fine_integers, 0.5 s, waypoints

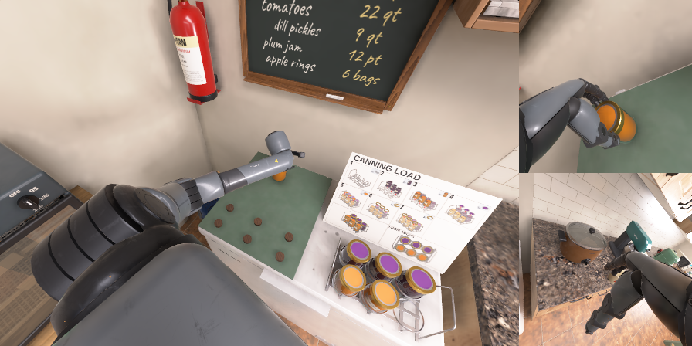R 430 -499 442, 2 -1 -100, 82 -57 2, 96, tips 17 -13 122, 29 106 123, 6 107 125, -18 107 121. L 642 376 113, -1 1 -100, -87 -49 0, 64, tips 16 -7 124, 27 -87 125, 6 -88 124, -13 -40 60. Base. Camera 111 51 740, 50 43 -75, 65 -76 0
43033,-49944,44250,27692,14398,138,9600,1685,-1270,12193,2906,10596,12349,560,10700,12461,-1797,10679,12108,64177,37633,11259,-27131,15823,172,6449,1583,-656,12385,2719,-8670,12491,560,-8840,12428,-1324,-4019,6029,0,0,0

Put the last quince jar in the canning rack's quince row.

42926,-49987,44270,27692,14397,158,9600,1682,-1267,12195,2905,10593,12350,560,10697,12462,-1797,10676,12109,61622,29661,17613,-25957,17746,168,4969,1966,-4056,11884,2623,-7008,12389,560,-6965,12121,-1323,-4118,5771,0,0,2
